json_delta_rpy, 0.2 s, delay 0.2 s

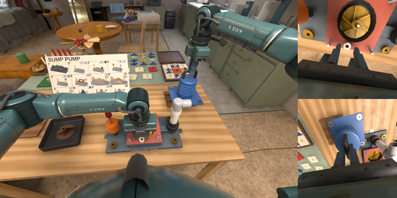R 576 -235 251, 0 1 -100, -100 0 0, 12. L 361 4 89, 1 -1 -100, -1 -100 1, 36. Base. Camera 113 -7 545, 71 -6 -70, -8 -100 0

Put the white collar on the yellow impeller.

{"right": {"grip": 0.00}, "left": {"position": {"x": 0.9, "y": -0.3, "z": 0.4}}}
